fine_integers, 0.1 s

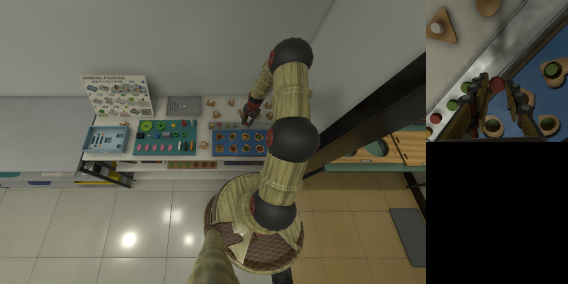R 575 -146 888, 1 0 -100, -82 -58 -1, 26. Base. Camera 40 178 1866, 41 -7 -91, -17 -99 0
57458,-14614,88846,-27898,14407,-197,2596,0,0,0

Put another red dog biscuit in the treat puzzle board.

52909,-10821,89402,-27915,14415,-94,2486,1,3,0
